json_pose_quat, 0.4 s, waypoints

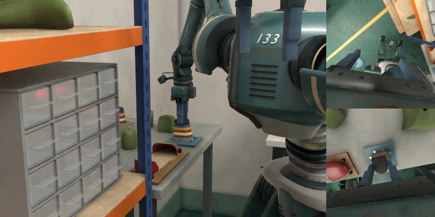R 4 -594 85, 1 0 -100, -68 -74 -1, 40. L 226 201 399, 0 -1 -100, 0 -100 1, 110. Base. Camera 621 771 460, -36 -91 -22, -93 37 -1
{"right": {"position": [0.004, -0.594, 0.085], "rotation": [0.004, -0.932, 0.362, -0.003], "gripper": 0.040}, "left": {"position": [0.226, 0.201, 0.399], "rotation": [0.005, 1.000, 0.000, -0.001], "gripper": 0.110}, "base": [0.000, 0.000, 0.000]}

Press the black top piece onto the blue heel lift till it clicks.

{"right": {"position": [0.004, -0.594, 0.076], "gripper": 0.027}}
